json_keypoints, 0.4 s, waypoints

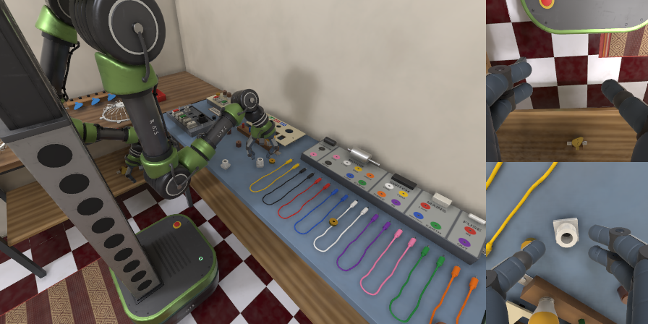R 463 -224 859, -2 2 -100, -74 67 3, 42, tips 0 -30 145, 12 29 147, -12 29 147. L 93 230 625, 0 0 -100, -99 12 0, 69, tips 0 44 145, 12 -42 147, -12 -42 147. Base. Camera -30 -709 1413, 48 58 -65, 77 -64 0
{"right": {"points": [465.7, -225.7, 979.4, 486.0, -244.6, 858.5, 439.7, -202.7, 860.3], "thumb": [0.0, -30.4, 145.5], "index": [11.5, 29.2, 146.5], "middle": [-11.5, 29.0, 146.8]}, "left": {"points": [93.5, 229.5, 744.8, 49.1, 235.3, 624.9, 137.5, 224.5, 624.7], "thumb": [0.0, 43.8, 145.4], "index": [11.5, -42.4, 146.7], "middle": [-11.5, -42.4, 146.7]}, "base": [0.0, 0.0, 0.000]}

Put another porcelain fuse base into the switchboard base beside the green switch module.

{"right": {"points": [469.3, -226.0, 955.3, 483.8, -239.5, 834.5, 447.6, -207.3, 836.3], "thumb": [0.0, -22.7, 145.5], "index": [11.5, 22.7, 146.3], "middle": [-11.5, 21.5, 146.8]}, "left": {"points": [93.7, 229.5, 744.9, 48.8, 235.2, 625.0, 138.3, 224.3, 624.8], "thumb": [0.0, 44.6, 145.3], "index": [11.5, -42.8, 146.7], "middle": [-11.5, -42.8, 146.7]}, "base": [-0.1, -0.5, 0.000]}
